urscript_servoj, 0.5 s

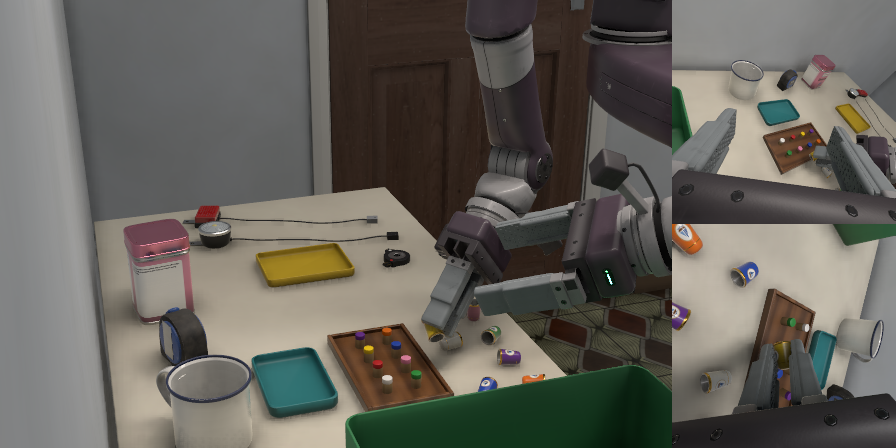R joints -27 52 45 100 -5 -64 86, 408 5 864, 62 39 -68, 55 40 73, 17. L joints 32 7 84 85 -73 -68 -163, 416 177 1013, 72 -60 -36, -56 -80 22, 94. Torso joints 820. Camera 779 911 1394, -24 -89 -38, -96 27 -2
servoj([-0.4673, 0.9159, 0.7810, 1.7373, -0.0830, -1.1114, 1.4978]) # right
rq_move(210) # right
servoj([0.5563, 0.1305, 1.4718, 1.4772, -1.2784, -1.1886, -2.8441]) # left
rq_move(0) # left
set_torso([0.820])

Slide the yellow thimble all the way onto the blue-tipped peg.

servoj([-0.6188, 0.9490, 0.7413, 1.6986, 0.3617, -1.0664, 0.6487]) # right
rq_move(223) # right
